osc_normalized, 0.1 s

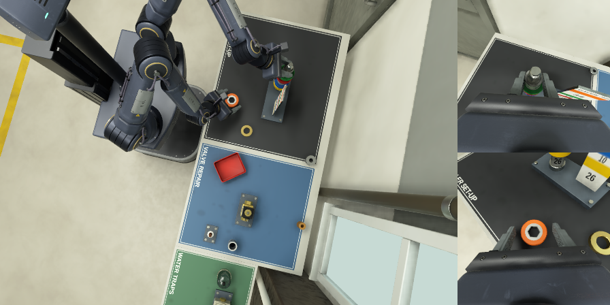R 386 45 27, 44 55 -71, 78 -62 0, 78. L 568 150 211, 69 17 -70, 24 -97 0, 34. Base. Camera 451 -285 1252, -2 9 -100, 97 23 0

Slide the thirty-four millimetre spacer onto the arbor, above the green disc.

[0.000, 0.004, -0.013, 0.000, 0.000, 0.000, -0.42, 0.000, 0.000, 0.000, 0.000, 0.000, 0.000, 0.48, 0.000, 0.000, 0.000]
